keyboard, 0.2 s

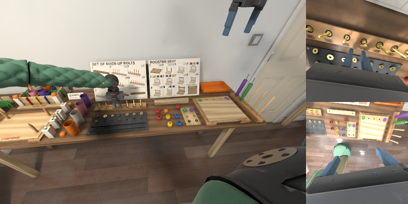R 331 95 528, 0 100 0, 92 0 40, 110. L -251 578 602, 0 100 0, 99 0 11, 24. Base. Camera 619, 0 66 75, 100 0 0

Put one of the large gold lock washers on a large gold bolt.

R> a1 r1 s1 L> a32 r4 s29
